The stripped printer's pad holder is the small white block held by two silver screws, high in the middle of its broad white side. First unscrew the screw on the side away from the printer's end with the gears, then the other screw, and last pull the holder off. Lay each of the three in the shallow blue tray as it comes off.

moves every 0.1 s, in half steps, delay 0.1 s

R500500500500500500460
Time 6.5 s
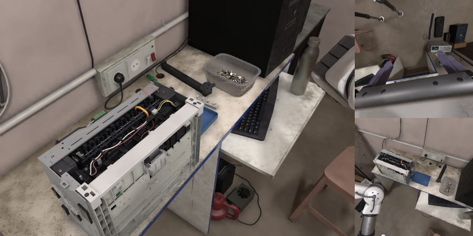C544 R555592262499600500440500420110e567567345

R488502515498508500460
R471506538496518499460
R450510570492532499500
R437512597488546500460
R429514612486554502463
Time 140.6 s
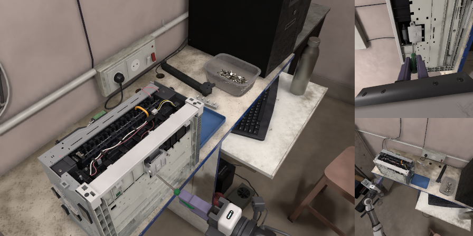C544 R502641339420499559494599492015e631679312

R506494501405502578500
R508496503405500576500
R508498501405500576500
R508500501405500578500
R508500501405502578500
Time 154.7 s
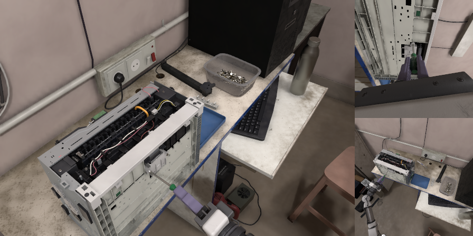C544 R500642343432497574486402483015e623679298

R502498500529502476500
R500498502522500483500
R497500504493500507500
R498500502484502514500
hold
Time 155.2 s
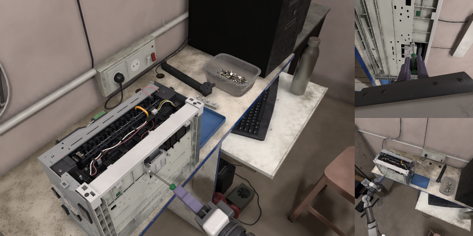C544 R500642343432497573484403481015e623679298

hold
R500500502
hold
hold
R498500502536500471500
R497500504574500441500
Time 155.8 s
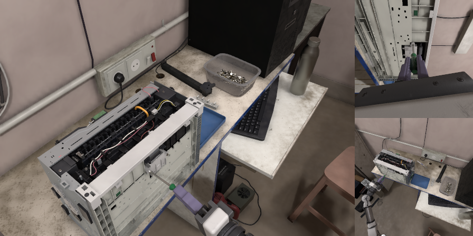C544 R500642343432496574478406475015e624679298

R497500504592500428500
R497500506595500426500
R497500506597502424500
R497502506597502424500e520502535
R497502506597502426500
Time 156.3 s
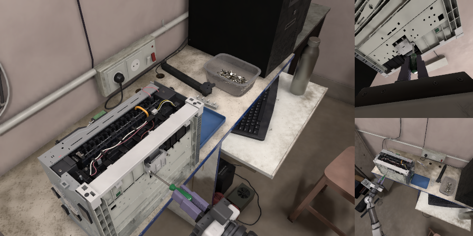C544 R500641343426486565437484424015e629679309

R499502506595502426500
R497500506595504426500e513498522
R497502506597506426500
R497502506597506426500
R497502506597506426500e500498516
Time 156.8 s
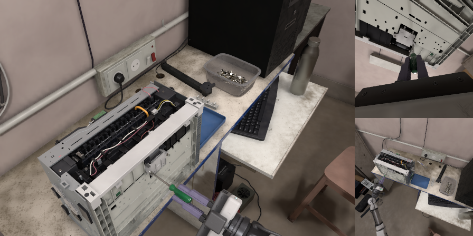C544 R500642342417489555459579454015e633679317

R499502506597506426500
R499502506597506426500e491498509
R497502506597506426500
R497502506597506426500
R499502508599506426500e476496515
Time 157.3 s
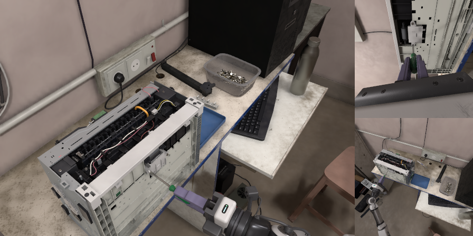C544 R499642342416502554523592533015e631678322

R499502508599506426500e473492533
R499502508597506426500
R499502508596508428500
R499502510596508428500
R499502510597508426500
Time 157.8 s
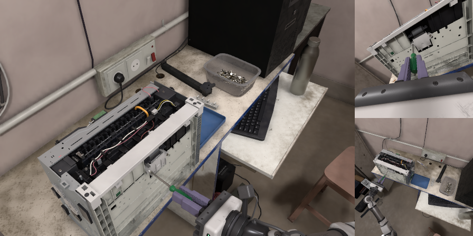C544 R500643342423507564564508576015e622673336

R501502510595508424500
R501500510588508429500
R499500510558506455500
hold
hold
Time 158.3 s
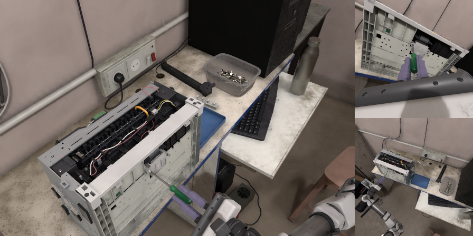C544 R500643342429503570553438557015e614665348

hold
R497500504
R498498500
hold
R500500498
R502500498
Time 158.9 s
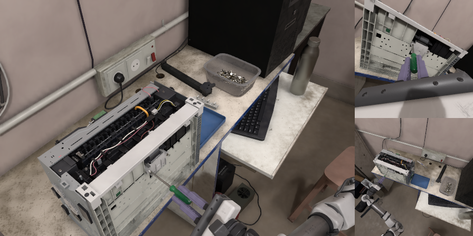C544 R500643342429503571554438557015e614666348

hold
R502500498
R503500496502500500500
R503502496504500503500
R502506498505500507500
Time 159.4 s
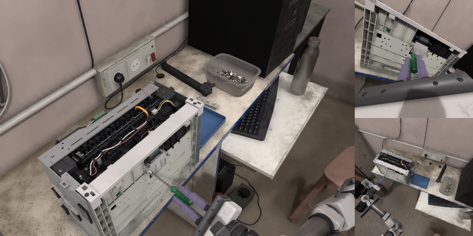C544 R500643341429502571554437556015e614666348

R504510499507500509500e512504498
R504512499510500513500e514504498
R504514497514500516500
R503516494516500518500
R505516495516500518500
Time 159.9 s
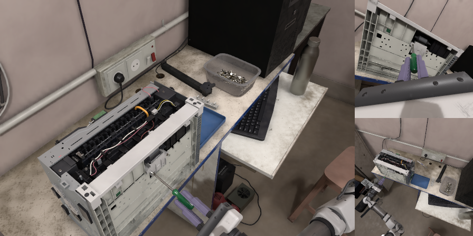C544 R501646340430486570562439549015e617666348

R504516497514498518500
R506512497512500516500
R507510495511500511500
R507508493509500509500
R507506495505500507500
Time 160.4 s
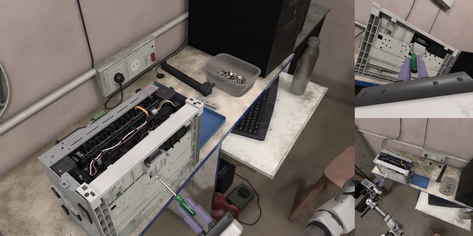C544 R503650339433470568569442543015e617665350

R504504497503500504500
hold
hold
hold
R505502505
R513504510500502500500
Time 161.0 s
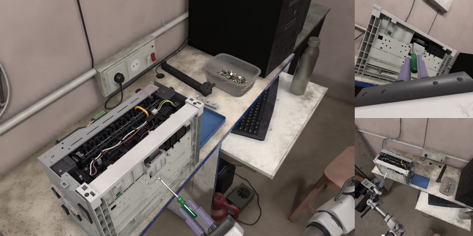C544 R503650339433467567571443542015e617665350

R524510519
R533516527500504500500
R541520538500506500500
R547522545500508500500
R554526552500508500500
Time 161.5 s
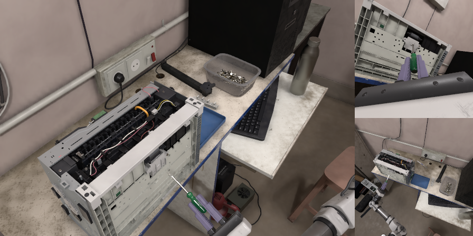C544 R511654345436467569572443540015e625664355

R557528558500508500500
R556530564500508500500e551486525
R556532568500510500500
R555534572500510500500
R551532573498510500500
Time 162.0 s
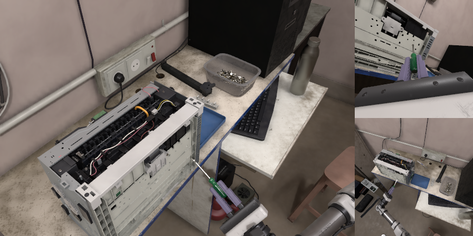C544 R526662361441467574574443534015e638659362

R547530575498508500500
R543530572500508500500
R537528569500508500500
R532526563500508500500
R527522554500506500500
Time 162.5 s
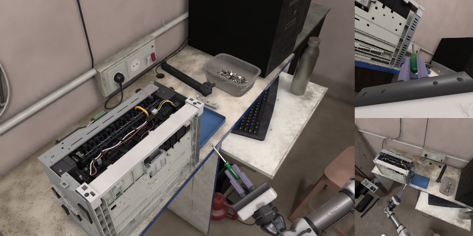C544 R537670380446467578577443529015e647654366

R520518545500504500500
R514512534500504500500
R509508521
R505504511
hold
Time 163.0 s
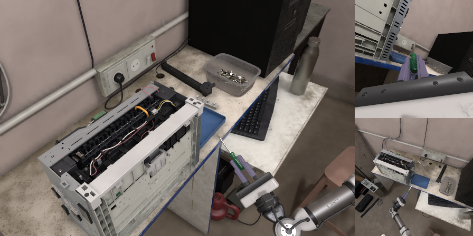C544 R542673389449467579578443527015e649653368

hold
hold
R478510525498500500500e488506496
R459520551496500497500
R454522558493500493500
R459518549489500490500
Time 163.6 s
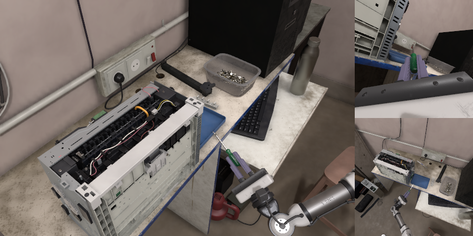C544 R537676396449469580577443527015e645654368

R466516542487500490500
R471518536485500488500
R478518531485500488500
R483516524483500488500
R488514517483500488500
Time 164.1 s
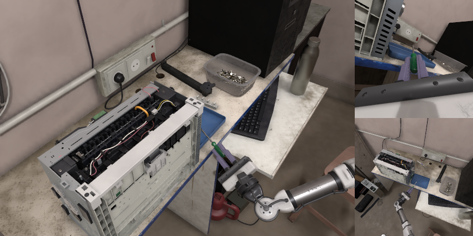C544 R529681406446484583572439535015e641652369

R490510511485500488500
R495506507485500488500
R497502506483500488500
R499496504483500488500
R500492502482502485500
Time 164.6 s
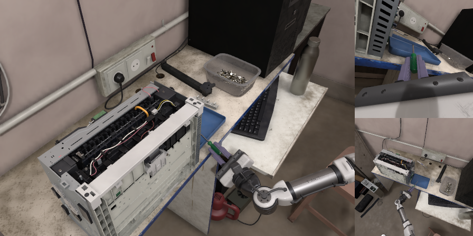C544 R527682408445502584565438544015e643650371

R500490500478502481500
R500490500474500480500
R500490502474500480500
R500492502476500481500
R500492502478500481500
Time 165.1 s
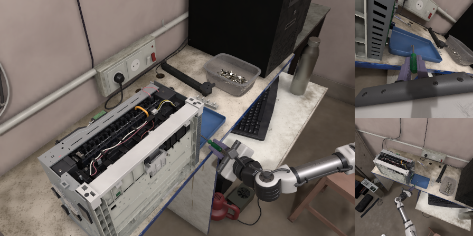C544 R527680408448528581555438557015e644644376

R500492502478502483500
R498494502480502485500
R498492502482500485500
R500494502489500490500
R500498500
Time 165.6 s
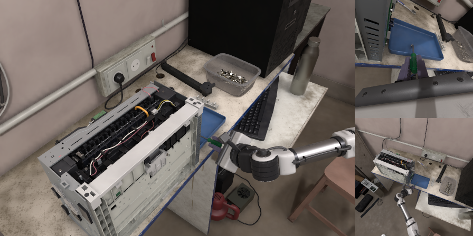C544 R526678408453549574546442568015e642639380

hold
hold
R505484493511500510500e513514490
R515468482522500519500e528520484
R530458460531498524500e541524477
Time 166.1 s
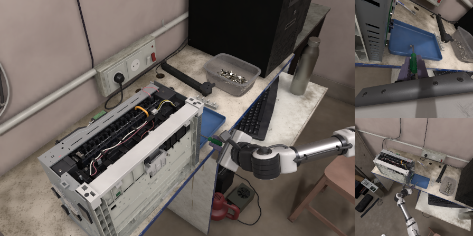C544 R528675407451541577550441563015e645641378

R546456440535498527500e550524472
R561458419533500527500e554524471
R566464416527500526500e548520472
R548478440506504527500
R526492471487506535500
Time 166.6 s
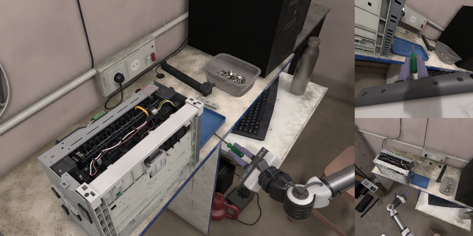C544 R542665389446511583564441549015e657646371

R514500486469508548500
R514498486462508559500
R513496481457506565500e531538446
R510496483457506567500
R506494483457508567500
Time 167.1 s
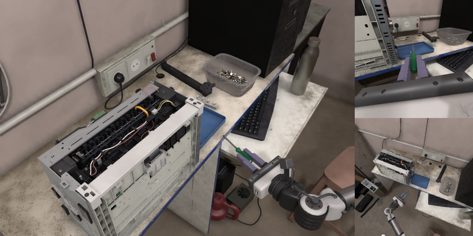C544 R545664385446510583584499555015e665655359

R503492480457508567500
R501492480457506567500e511532449
R499492480457504567500e511528449
R493490479457504567500e505526450
R491488477457504567500e498526455
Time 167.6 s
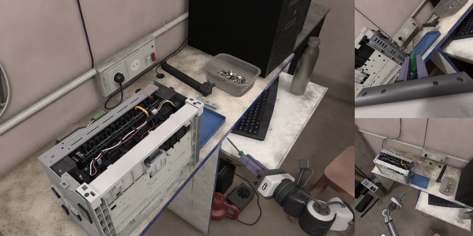C544 R545662380444508583565566538015e667663346

R489488476457504567500e496524457
R485486476457502567500e493522459
R481484475457500565500e488512482
R481484475457500565500e486508500
R479484473457498567500e481504510
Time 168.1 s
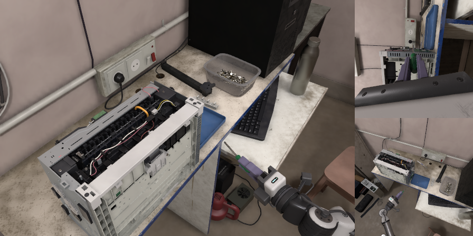C544 R541658374441505581513599504015e665667340

R476484471455498567500e480506501
R474482470455498565500e475506503
R472482468455496565500e473504506
R470482466455494565500e471508502
R469480464453494564500e470510500
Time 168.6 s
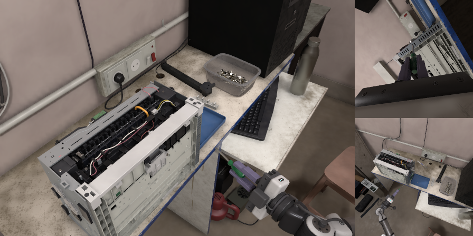C544 R534654366437499578456583465015e658669340

R467478461451492564500e467512494
R465478459451492564500e468514484
R465480457451490562500e465512487
R466480453451490562500e466514479
R466478451451488562500e464512483
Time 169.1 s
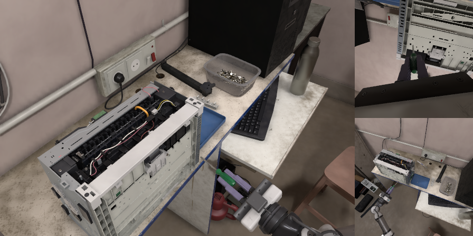C544 R525648355433494574428525436015e649673337

R464478449449488562500e463512477
R465478447450486560500e461512475
R467480447450486556500e463512475
R474484456460488545500e471510476
R480488467472492531500e481506477
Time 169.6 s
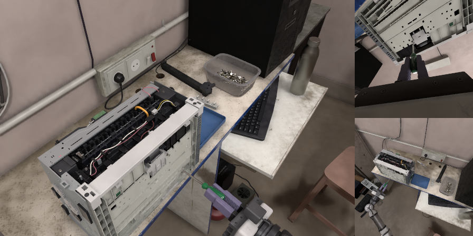C544 R517643342429489569439460431015e640676330

R490492485484496516500
hold
R500500500
hold
R500500502
R497498520500500502500
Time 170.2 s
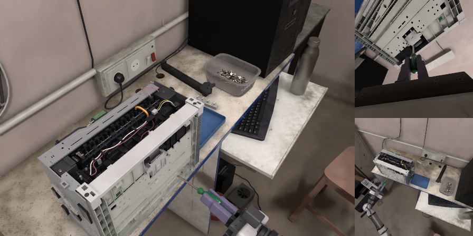C544 R515642341428489569444451433015e639676328

R495498540
R493498550498500502500
R494496548498500502500
R491496535
R489500521
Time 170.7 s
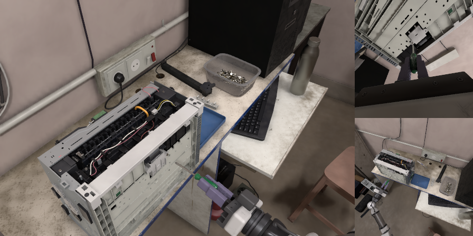C544 R514641351429488569444450434015e639676330

R491502507
hold
hold
hold
R495496505
R489496511
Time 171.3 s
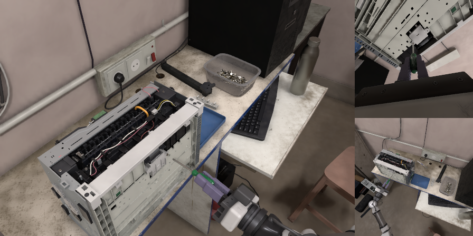C544 R512641353429488569444450434015e638676329

R487498510e489508476
R489498509e491506479
R493498505
hold
hold
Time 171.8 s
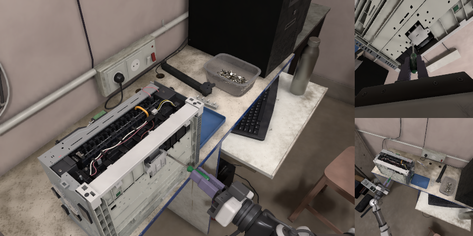C544 R510641354429488569444450434015e637677326

hold
R498502502
hold
R498502502
hold
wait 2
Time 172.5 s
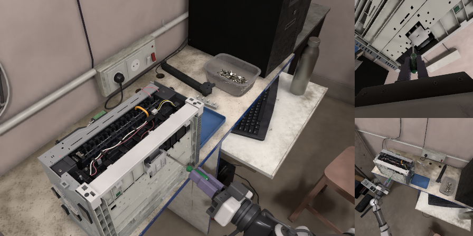C544 R510641355429488569444450434015e636677325

R498498502
R496498503498500502500
R496500503489500511500
R496500503484500516500
R497498504507500495500
R497498504531500476500
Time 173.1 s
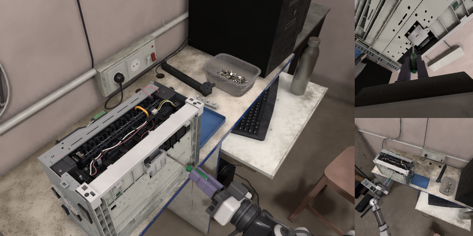C544 R509641355430489570447442438015e636678324

R497500504511500493500
R496500503479500519500
R497500504489500509500e498504486
R497500506518498486500
R497500508516498488500
